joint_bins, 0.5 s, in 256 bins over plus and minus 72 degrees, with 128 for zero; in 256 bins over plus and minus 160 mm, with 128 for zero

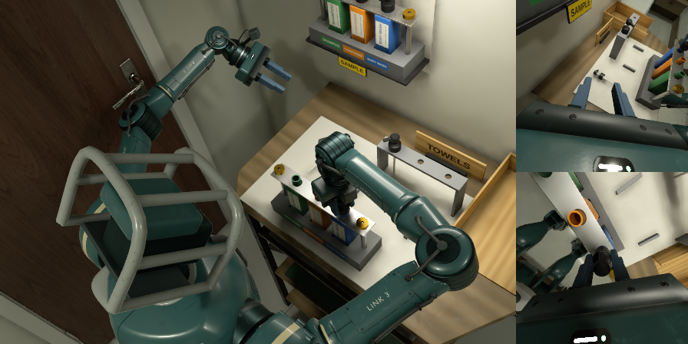R joints 104 23 -99 102 -78 84 7, 421 -44 196, 1 0 -100, 94 -34 1, 31. L joints 77 48 -65 52 -54 78 -73, 621 303 230, 27 -77 -57, -94 -33 0, 38. Torso joints 406. Base. Camera -20 -464 1203, 32 51 -80, 66 -72 -20

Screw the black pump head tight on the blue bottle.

123 128 133 128 125 133 22 53 128 128 128 128 128 128 128 88 128 128 128 128
